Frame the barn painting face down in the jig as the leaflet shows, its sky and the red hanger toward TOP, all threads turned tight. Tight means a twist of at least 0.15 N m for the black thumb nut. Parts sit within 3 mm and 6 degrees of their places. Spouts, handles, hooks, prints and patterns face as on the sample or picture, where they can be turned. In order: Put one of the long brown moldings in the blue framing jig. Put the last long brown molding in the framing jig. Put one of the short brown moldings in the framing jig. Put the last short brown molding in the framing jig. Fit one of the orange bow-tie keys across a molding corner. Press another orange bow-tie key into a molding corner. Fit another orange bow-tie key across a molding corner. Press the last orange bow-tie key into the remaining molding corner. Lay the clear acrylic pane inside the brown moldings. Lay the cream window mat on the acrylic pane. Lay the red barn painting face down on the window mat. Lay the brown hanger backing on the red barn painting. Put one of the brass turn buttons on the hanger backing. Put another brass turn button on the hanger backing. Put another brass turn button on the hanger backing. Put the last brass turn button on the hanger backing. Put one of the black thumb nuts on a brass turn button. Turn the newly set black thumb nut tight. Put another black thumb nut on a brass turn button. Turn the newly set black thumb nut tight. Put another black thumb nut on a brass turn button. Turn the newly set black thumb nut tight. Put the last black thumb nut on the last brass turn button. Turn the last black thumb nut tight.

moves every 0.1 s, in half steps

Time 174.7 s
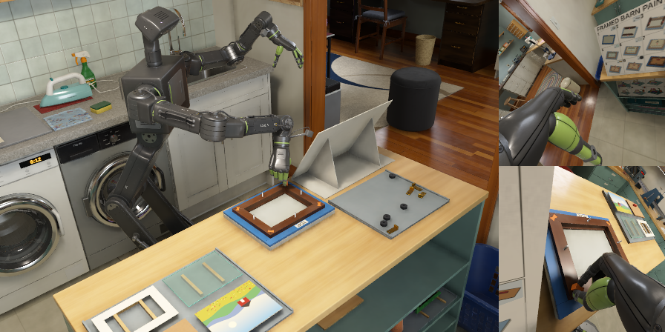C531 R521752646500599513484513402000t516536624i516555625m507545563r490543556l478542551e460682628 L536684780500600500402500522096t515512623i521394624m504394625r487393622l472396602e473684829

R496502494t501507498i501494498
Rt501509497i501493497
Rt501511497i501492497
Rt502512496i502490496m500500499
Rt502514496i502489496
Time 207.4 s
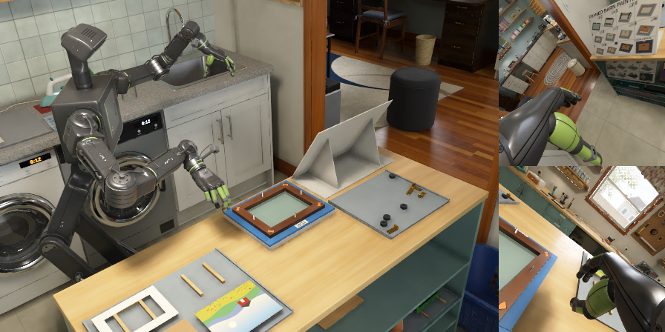C531 R462735584521595475559467426037t515521624i524573625m506573625r490540566l479539559e390693553 L460684763500600500400500496096t515512623i521394624m504394625r487393622l472396602e387684795

R417492406506502504500e390452435
R417496406506500506500e383444445
R415496406506500506500
R415498406504500504500
R418500408504500504500
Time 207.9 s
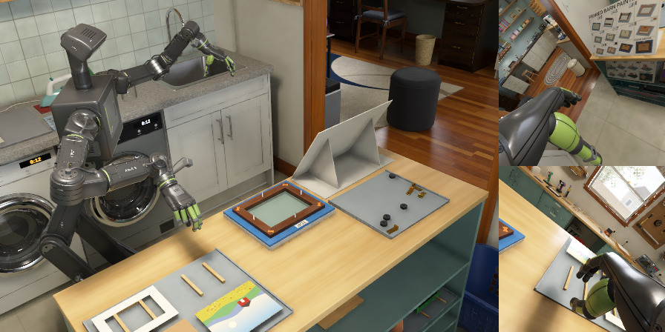C531 R442734562517596479560473424037t515521624i524573625m506573625r490540566l479539559e358678540 L460684763500600500400500496096t515512623i521394624m504394625r487393622l472396602e387684795

R418502408506500504500
R415502406506502504500
R415502406506502504500e399436523
R418504408506500504500e409446528
R418506408506500504500e421452532
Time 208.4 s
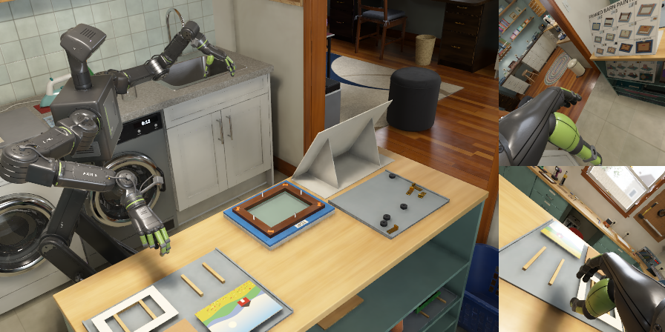C531 R420736537513598484560480423037t515521624i524573625m506573625r490540566l479539559e330659544 L460684763500600500400500496096t515512623i521394624m504394625r487393622l472396602e387684795

R416508408504500504500
R416510410504500504500
R418512412504500504500
R426526418504500504500
R438540430504500504500
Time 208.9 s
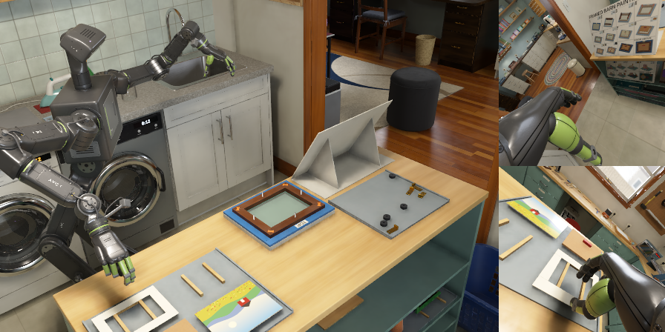C531 R396740511509599489561486422037t515521624i524573625m506573625r490540566l479539559e318650551 L460684763500600500400500496096t515512623i521394624m504394625r487393622l472396602e387684795

R463548459
R486546486
R498528500500500500500
hold
hold
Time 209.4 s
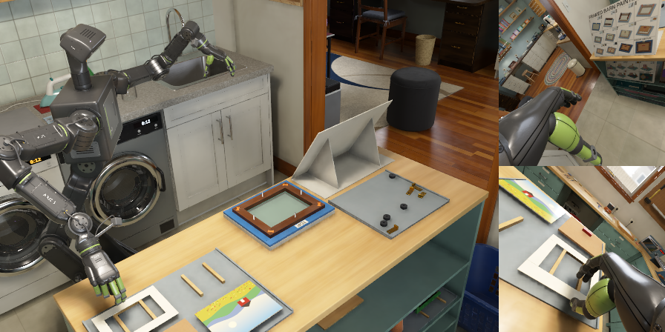C531 R391750505508599491561488422037t515521624i524573625m506573625r490540566l479539559e318655549 L460684762500600500400500496096t515512623i521394624m504394625r487393622l472396602e387684795

hold
hold
hold
R500496504
hold
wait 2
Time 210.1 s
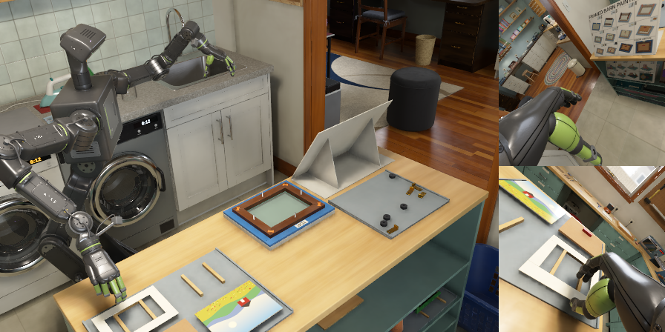C531 R392749505508599490561488422037t515521624i524573625m506573625r490540566l479539559e318655549 L460684763500600500400500496096t515512623i521394624m504394625r487393622l472396602e387684795

R502514502
R504528502500498500500
R504538500502498502500
R502538498
R502532500
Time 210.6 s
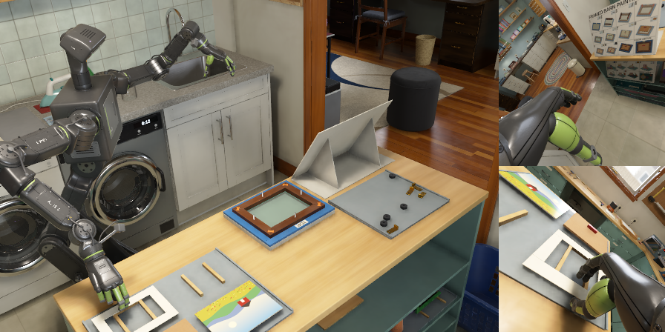C531 R392756505507599492562489422037t515521624i524573625m506573625r490540566l479539559e320661547 L460684763500600500400500496096t515512623i521394624m504394625r487393622l472396602e387684795

R500522502500500500500
R498510502
hold
hold
hold
Rt500504500i500495500m500495500
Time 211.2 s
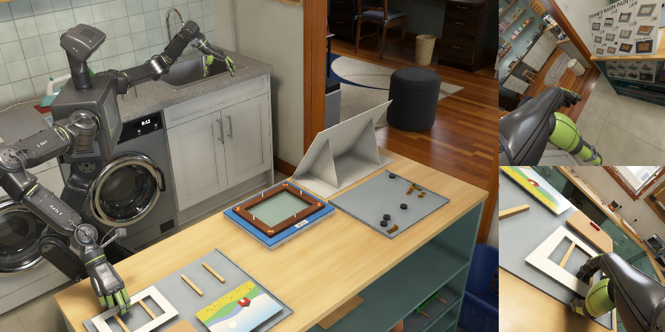C531 R392760505507599492562489422036t515522624i524573625m506573625r490540566l479539559e321663546 L460684763500600500400500496096t515512623i521394624m504394625r487393622l472396602e387684795

R498500500
R498500500496500496500t500504500i500495500m500495500
R498500500490500492500t500504500i500495500m500495500
R496500502484500488500t500504500i500495500m500495500
R496500504480500485500i500499500m500499500
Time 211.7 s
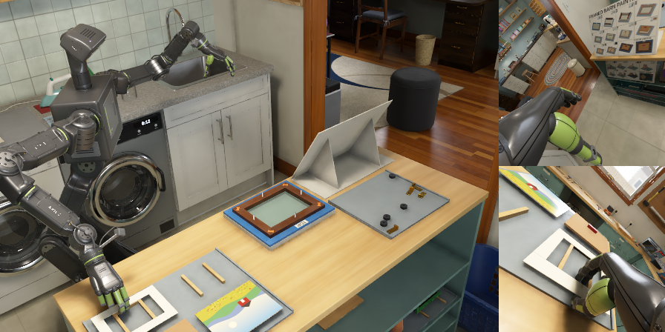C531 R392760505511598485561482423025t515526624i524566626m506566626r490540566l479539559e316667547 L460684763500600500400500496096t515512623i521394624m504394625r487393622l472396602e387684795

R494500504475500481500t500504500
R494500506473500479500i500497499m500497498
R496500506473500479500t501506499i499494499m500494498r500500498l500500498
R498500506473500479500t501509498i499493499m500493498r500500497l501500497
R498500506482500484500i499495499
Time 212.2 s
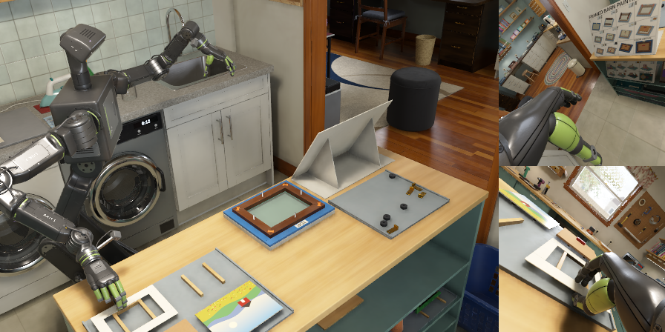C531 R392758505529589464555454431016t515531624i523561625m506563625r490540564l479539558e302687556 L460684763500600500400500496096t515512623i521394624m504394625r487393622l472396602e387684795

R500500504t501508498i500496499m500494498r500500497l501501497
Rt500507498m499493498r500500497
Rt500506498l500500498
Rt500504499i500498500m500495499r500500497l500500498
Rt500502500i500499500m500496499l500500498
R498496500494500496500t500501500m500498499r500500499l500500499e492514510
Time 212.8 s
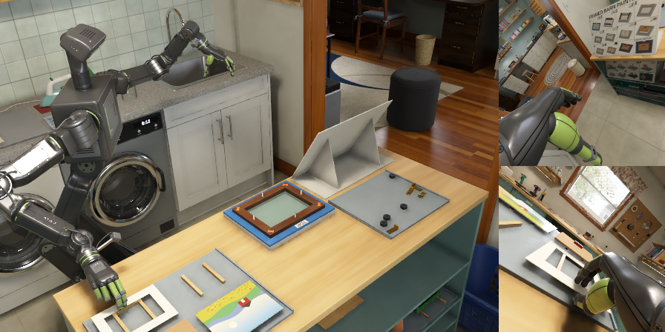C531 R392758506531586461554450433015t515531624i524560625m506562625r491540559l479540553e300691558 L460684763500600500400500496096t515512623i521394624m504394625r487393622l472396602e387684795

R496494502482500486500t500501500i500500499m499500500r500500502l500500501e483540526
R494494504475500479500t500499500i500502500m500502500r500500502e479554537
R494494508473500479500e485556536
R498492508475500481500e493542526
R500492504478500483500e502524510
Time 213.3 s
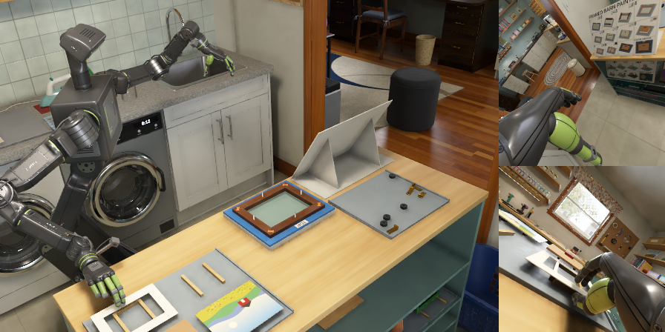C531 R392756506544571445544429445018t515530624i523562625m506564625r491540561l479540554e297702566 L460684763500600500400500496096t515512623i521394624m504394625r487393622l472396602e387684795

R500494502486498488500e504508500
R502496502494498494500
R500498500
hold
hold
R498500502t500504501i500497501m500495500r499500506l500499505
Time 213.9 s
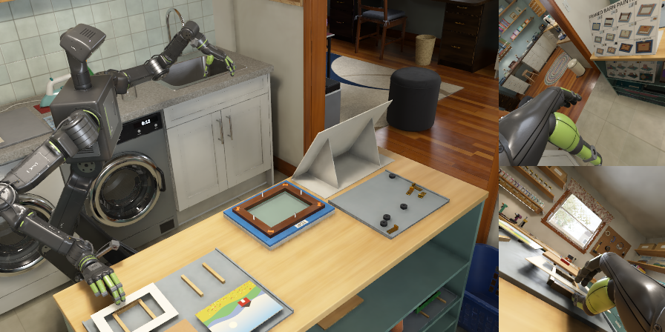C531 R392755506548564440540423450018t515530624i523562625m506564625r491540561l479540554e297704566 L460684763500600500400500496096t515512623i521394624m504394625r487393622l472396602e387684795

R496502504
R498498504t500504500i500495500m500495500r500500504e500492496
R500492502t500506500i500493500m500494500e504486490
R502484498t500506500i500494500m500495500e504478486
R504478494t500505500i500494500m500494500e506472482
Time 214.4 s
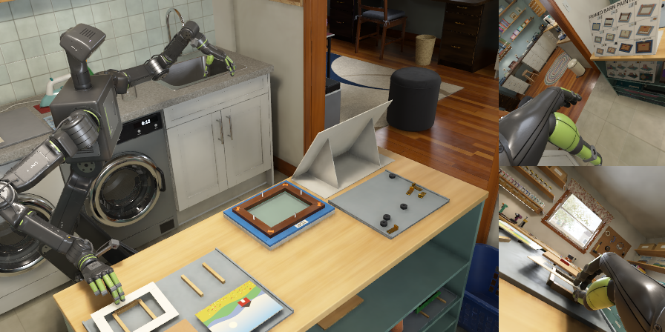C531 R392755506548564441540423450005t515536625i524556626m506556626r490540566l478539559e297701564 L460684763500600500400500496096t515512623i521394624m504394625r487393622l472396602e387684795

R506470492t500502499i500497499m500499499e507464478
R508464492t501507497i499495498m500498498r500500499l501500499e511456474
R508458492t501511496i498494497m500497497r500500497l501500497e507458480
R508454490t502513495i499498498m500496498
R508448490t502514495i499497498m499495498r500500497l501500497
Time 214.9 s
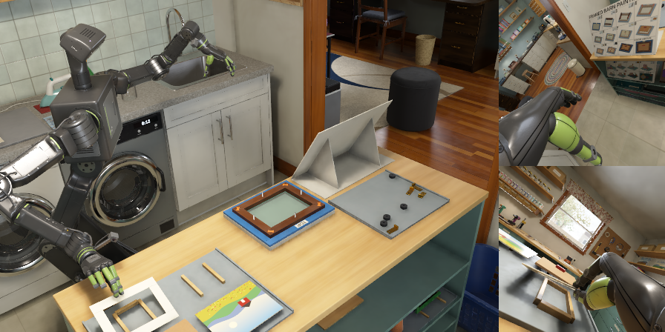C531 R394745504548565441540424449000t515538624i523550626m506553624r490540564l479539557e299691559 L460684763500600500400500496096t515512623i521394624m504394625r487393622l472396602e387684795

R506442492498500500500t502513496m499496499r500500497l501500498e498456492
R502438496r500500497l500500498e504442488
R502436498r500500497l500500498
R502432500
R500430500i500497498m500495497r500501497l500501498
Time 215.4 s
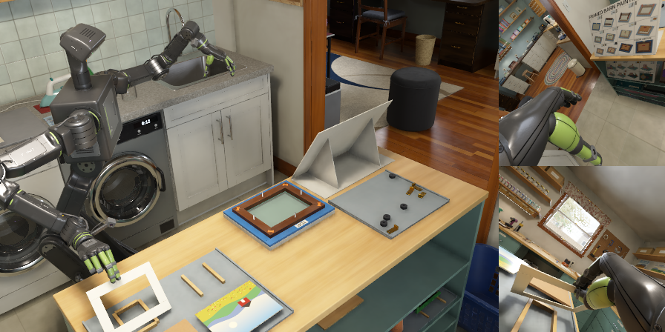C531 R395729502548564440540423450000t514539624i523550625m506553625r491540559l479539554e298678558 L460684763500600500400500496096t515512623i521394624m504394625r487393622l472396602e387684795

R498436500
R498448500
R500470502r499501499l500501499
hold
R500498500
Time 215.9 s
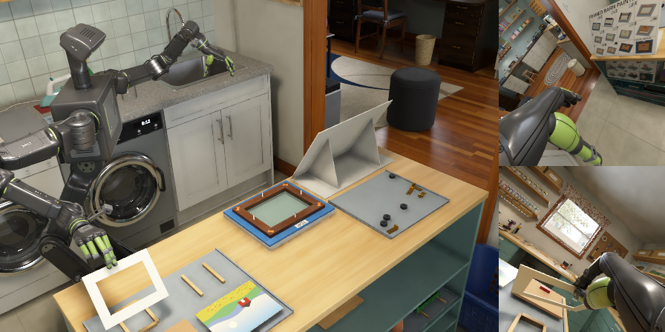C531 R395718503548564440541423450000t514539624i524550625m506553625r490541557l479541552e296672560 L460684763500600500400500496096t515512623i521394624m504394625r487393622l472396602e387684795

Rr500501499l500501499
hold
hold
R520494515500502500500
R543490533
R569486552502502498500
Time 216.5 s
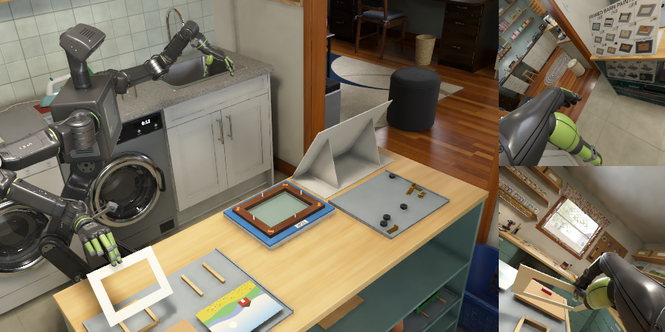C531 R399718506548564440540423450000t514539624i524550625m506553625r490542556l478542551e298672558 L460684763500600500400500496096t515512623i521394624m504394625r487393622l472396602e387684795

R586482564502502498500
R596482573500502498500
R598482577500504498500
R596482577
R594482580502502498500
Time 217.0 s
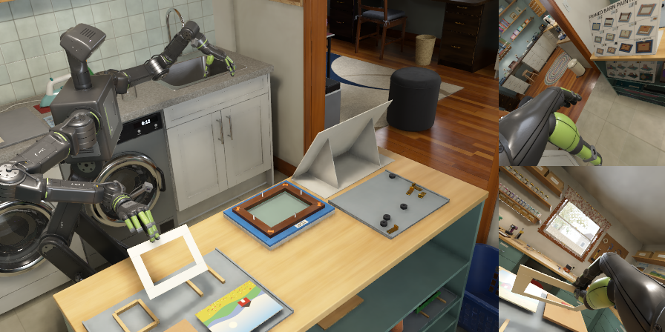C531 R421714523548564440537423448000t514539624i524550625m506553625r490542556l478542551e322676544 L460684763500600500400500496096t515512623i521394624m504394625r487393622l472396602e387684795

R592484582502502498500
R592486584
R590486586500504498500
R586488590
R584490590502502498500
